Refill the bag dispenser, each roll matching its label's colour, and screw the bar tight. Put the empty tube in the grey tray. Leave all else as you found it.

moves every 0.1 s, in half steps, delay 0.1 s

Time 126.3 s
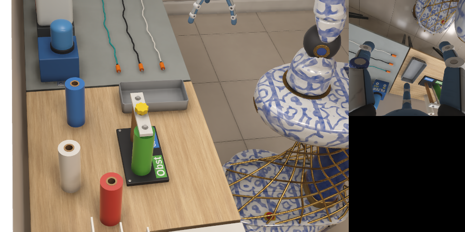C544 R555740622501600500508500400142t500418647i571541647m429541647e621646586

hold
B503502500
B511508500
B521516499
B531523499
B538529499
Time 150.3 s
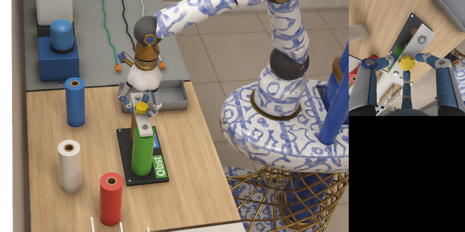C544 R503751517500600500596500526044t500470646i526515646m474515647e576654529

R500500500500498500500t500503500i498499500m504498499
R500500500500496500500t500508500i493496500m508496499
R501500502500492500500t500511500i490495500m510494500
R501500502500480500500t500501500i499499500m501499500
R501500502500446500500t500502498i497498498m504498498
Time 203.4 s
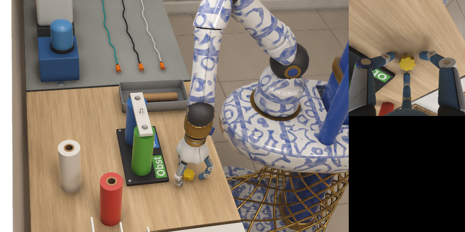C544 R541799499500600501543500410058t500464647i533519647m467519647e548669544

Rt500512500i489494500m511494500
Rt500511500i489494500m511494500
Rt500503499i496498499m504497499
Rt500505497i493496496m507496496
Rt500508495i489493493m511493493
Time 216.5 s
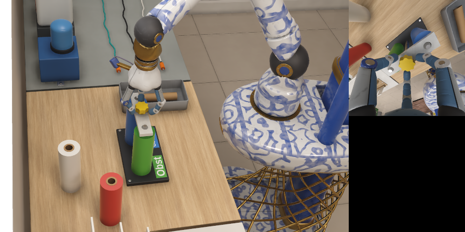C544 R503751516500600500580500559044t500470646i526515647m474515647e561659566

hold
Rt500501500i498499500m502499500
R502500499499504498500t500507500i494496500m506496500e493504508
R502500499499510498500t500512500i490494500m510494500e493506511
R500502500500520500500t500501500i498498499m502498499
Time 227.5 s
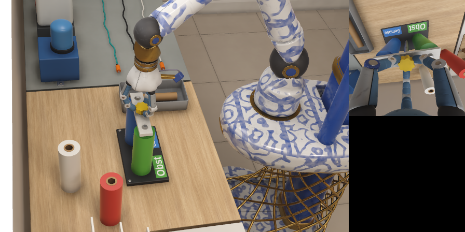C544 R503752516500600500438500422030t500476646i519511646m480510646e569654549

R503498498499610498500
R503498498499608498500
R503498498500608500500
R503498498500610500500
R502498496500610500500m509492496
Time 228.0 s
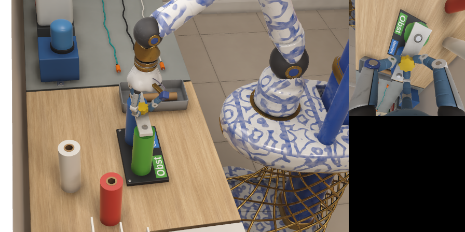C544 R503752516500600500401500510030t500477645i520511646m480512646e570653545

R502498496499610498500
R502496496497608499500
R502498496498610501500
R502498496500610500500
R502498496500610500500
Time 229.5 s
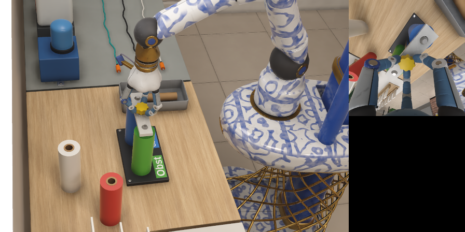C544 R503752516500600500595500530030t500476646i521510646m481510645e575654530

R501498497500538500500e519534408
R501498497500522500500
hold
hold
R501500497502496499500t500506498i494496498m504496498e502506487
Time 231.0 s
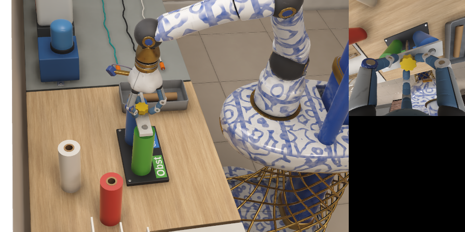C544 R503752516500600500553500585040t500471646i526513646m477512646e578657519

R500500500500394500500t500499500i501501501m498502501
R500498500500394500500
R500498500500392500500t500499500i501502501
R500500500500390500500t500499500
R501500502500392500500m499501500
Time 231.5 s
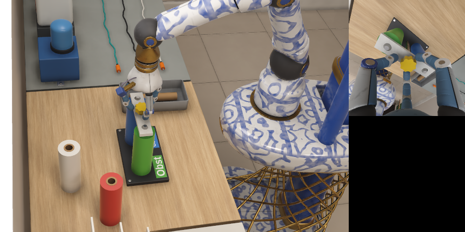C544 R503752516500600501458499591043t500470646i526514646m474514646e576655526

R501500502500394500500
R500500500500392500500
R500498500500392500500
R498498501500392500500
R500500500500392500500
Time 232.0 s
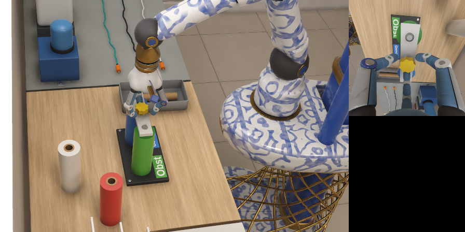C544 R503752516500600500400500505045t500470646i526515647m473515646e575653532

R500500500500390500500
R501500502500390500500
R500500500500394500500
R500500500500392500500
R500498500500392500500
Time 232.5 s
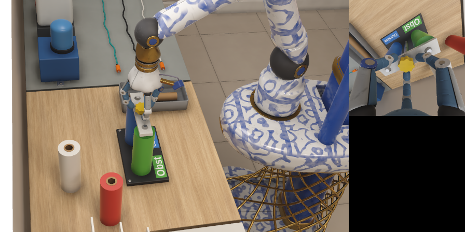C544 R503752516500600500434500425045t500470646i526515647m473515646e574653536

R500498500500392500500
R500498500501392502500e499500505
R500500500501392502500
R500500500500390500500
R499500503500392500500
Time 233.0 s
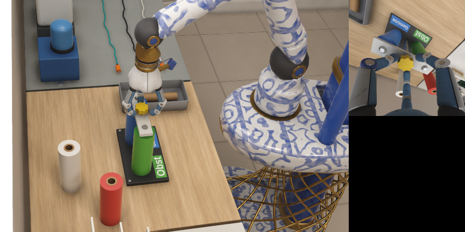C544 R503752516500600500527500404045t500470646i526515647m473515646e573653539

R501500502501392502500
R502498499501392502500
R500498500500392500500
R498500501500392500500
R500500500500394500500
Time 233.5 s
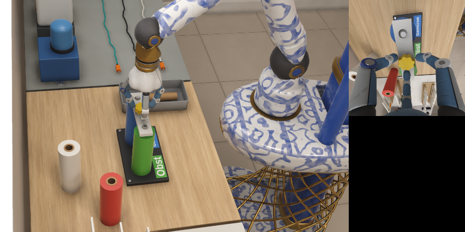C544 R503752516500600500595500469045t500470646i526515647m473515646e571653543

R500500500500416500500
R501500502500442500500e488504532
R501502502500452500500e473510566
R499500503500456500500e462518586
R498496501498462501500e463524581
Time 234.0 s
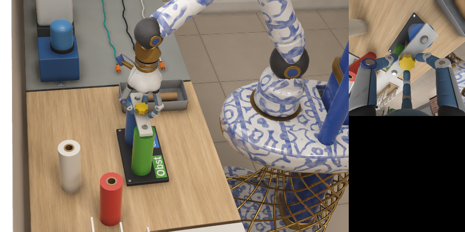C544 R504752516501600501591499542045t500470646i526515647m473515646e565655555

R499496498498478501500
hold
R501498497
hold
hold
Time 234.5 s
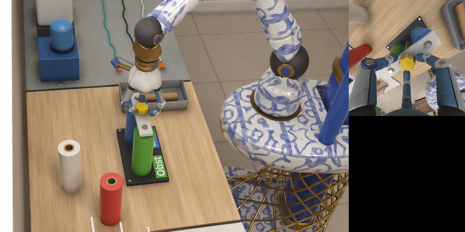C544 R503752516500600500584500554045t500470646i526515647m473515646e563657561

Ri499500500m501500500e496504509
R500500500500504500500t500506500i494497500m506497500
R500502500500508500500t500511500i490494500m510494500e494504510
R500502500500520500500t500511500i490494500m510494500e495502507
R500500500500554500500t500506497i491495496m509495496
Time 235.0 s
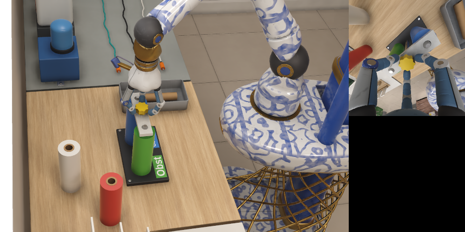C544 R503752516500600500585500552036t500474646i522513647m477513647e562658563

R500500500500590500500t500515492i479488487m519489488
R502500499500608500500t500525485i468481476m530483477
R500498500500612500500t500528483i465480472m532481474
R500496500500612500500i466480473m532482476
R503496501499614498500
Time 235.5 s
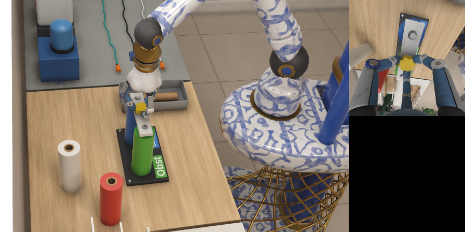C544 R503753516500600500595500469027t500478645i519511646m482509645e565656557

R503496501499614498500t500526485m532483477
R503496501500612500500
R503494498500612500500
R503494498499612498500
R503496498497610499500
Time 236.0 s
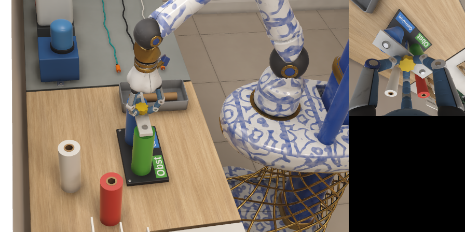C544 R503753516500600500522500402027t500478645i519511645m482509645e567654551

R503496498500614500500
R503494498500612500500
R503494498499612498500
R503496498497612499500i468479474m533485476
R504496495498614501500
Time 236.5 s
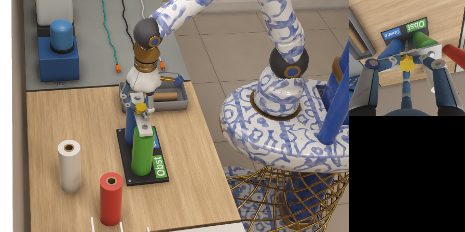C544 R503753517500600500428500431027t500478645i519512645m481509645e569653547

R504494495500612500500
R502494496499612498500
R501494495497612499500
R501494495498612501500
R501494495500614500500
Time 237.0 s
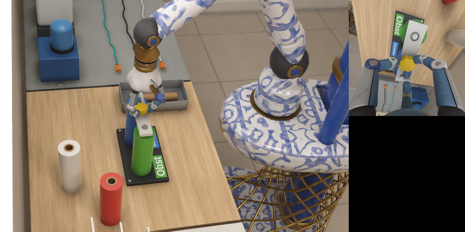C544 R503753517500600500403500526027t500478645i519512645m482510645e571653543

R501494495500614500500
R501494495498612501500
R500494496498612501500
R500494496500612500500
R500494496500612500500i467478474
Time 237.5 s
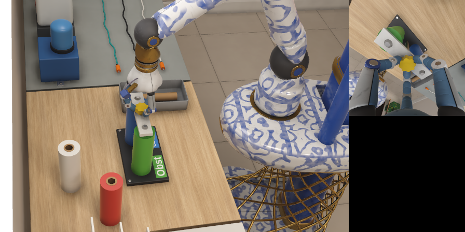C544 R503753517500600500473500596027t500479645i519512645m482511645e572653539

R500494496498612501500
R499494498498612501500t500525486m530481477
R499494498500614500500
R499494498500608500500
R499494498500592500500i464481474m528481478
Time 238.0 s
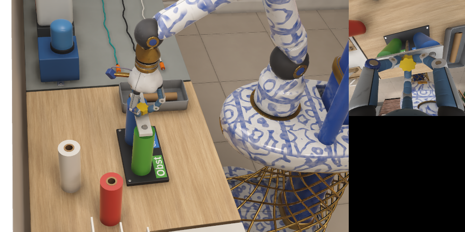C544 R504753516500600500560500580027t500479645i522510646m485512645e573653536

R498494501500570500500i462483473m526479478
R499496503499562498500e509506467
R502498503499556498500i459487472m523475479e518514430
R503498501502550499500i460490474m523473479e523526404
R503496501502546499500i459494474m520471478e523534399
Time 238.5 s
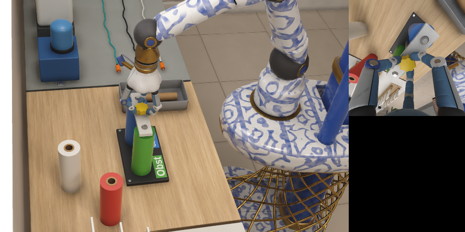C544 R503753516500600500598500522027t500479644i524502644m489517644e577656522

R503496501500542500500e520542406
R502496499500528500500t501526485i458497474m519469478e512532436
Rt501526485i458498475m518467478
Rt501526486i457500475m517466478
Rt501526485m517465477
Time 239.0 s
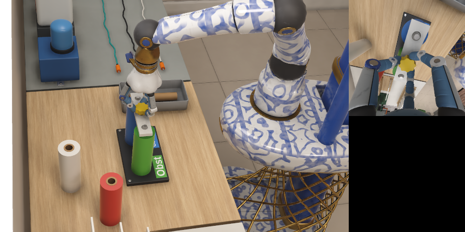C544 R503753516499600500600501498027t500479644i523501644m489517644e579662509

Rt501524487i459498476m519467478
R503494498499498498500t501511495i480496491m512486492
R503494498499492498500t500499500i500500501m500500501e501504495
R502494499500484500500i501501500m499501500e502508487
R503496501500478500500t500499500m498501500
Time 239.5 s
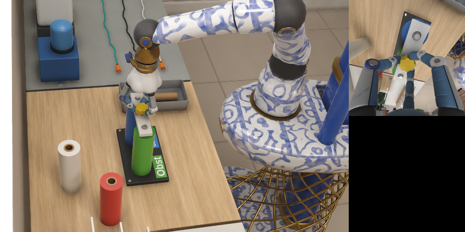C544 R503752516500600500600500503031t500476645i526501645m489518645e580663508

R503498501500472500500t500499499i500501499m498500499
R501496502500470500500t500498499i501502499m496501499
R500488500502478499500t500489500i507509500m486503501
R500476500t500480501i514513501m480504502
R504452500500496500500t500478501i514519501m477505502
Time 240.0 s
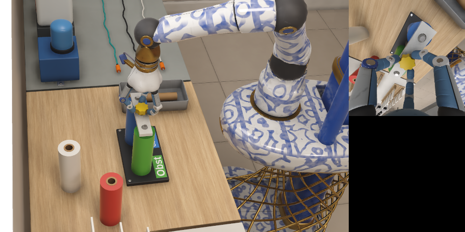C544 R503751516500600500597500523038t500472645i528505645m484519644e580662509

R509428504500494500500t500480501i514517501m478507501
R527416507500486500500t500483501i513514501m480508501
R547416510500476500500t500484500i514511500m482508500e556460549
R560428512500470500500t500490500i510507500
R560444512502468499500m493503500
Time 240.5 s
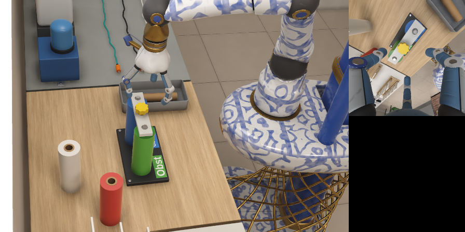C544 R510732517499600500593501537101t500440647i551529647m450529647e592652521

R545462511502474499500
R532476507501482497500
R516488504
R505496501
R500500500500498500500
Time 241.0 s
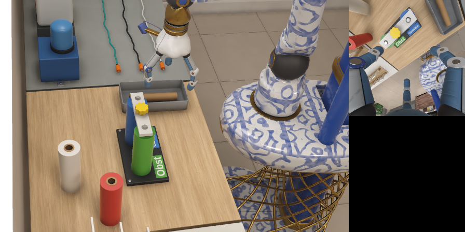C544 R519724519500600500586500552109t500437647i554531646m446531647e598648532

R500500500
R500500500500500500500
hold
hold
hold
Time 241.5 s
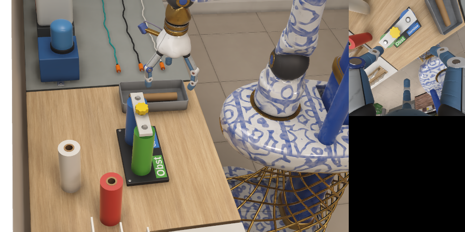C544 R519724519500600500585500552109t500437647i554531646m446531647e598648532

hold
hold
hold
hold
hold
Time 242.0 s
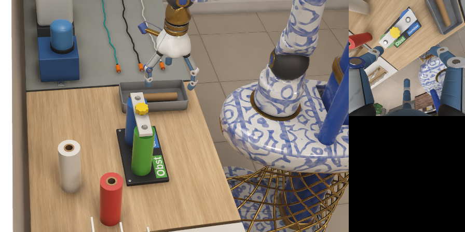C544 R519724519500600500585500552109t500437647i554531646m446531647e598648532

hold
hold
hold
hold
hold
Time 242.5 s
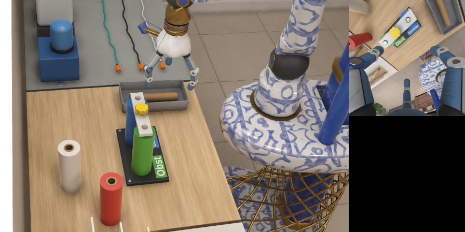C544 R519724519500600500585500552109t500437647i554531646m446531647e598648532

done
